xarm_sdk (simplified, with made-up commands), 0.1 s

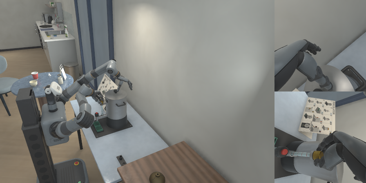R 431 22 271, 52 -22 -83, 39 92 -1, 22, tips 17 26 123, 25 66 125, 6 65 124, -13 42 57. L 631 -24 380, 0 0 -100, -100 0 0, 96, tips 17 13 122, 29 -106 123, 6 -107 125, -18 -107 121. Base. Camera 174 -1391 1115, 34 82 -46, 93 -38 2
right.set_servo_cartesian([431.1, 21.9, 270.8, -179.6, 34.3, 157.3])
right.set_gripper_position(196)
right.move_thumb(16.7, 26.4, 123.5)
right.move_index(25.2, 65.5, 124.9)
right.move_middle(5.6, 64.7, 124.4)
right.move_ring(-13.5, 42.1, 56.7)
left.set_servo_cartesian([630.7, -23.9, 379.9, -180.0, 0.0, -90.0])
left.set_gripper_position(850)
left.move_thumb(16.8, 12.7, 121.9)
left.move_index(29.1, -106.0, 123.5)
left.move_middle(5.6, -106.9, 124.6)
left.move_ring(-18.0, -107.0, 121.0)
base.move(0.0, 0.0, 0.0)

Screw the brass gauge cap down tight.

right.set_servo_cartesian([432.8, 22.4, 270.8, -180.0, 34.9, 145.6])
right.set_gripper_position(183)
right.move_thumb(17.7, 26.4, 123.5)
right.move_index(25.2, 65.5, 123.9)
right.move_middle(5.6, 65.7, 124.4)
right.move_ring(-13.5, 41.8, 55.9)
left.set_servo_cartesian([631.4, -23.8, 379.4, -180.0, -0.1, -90.0])
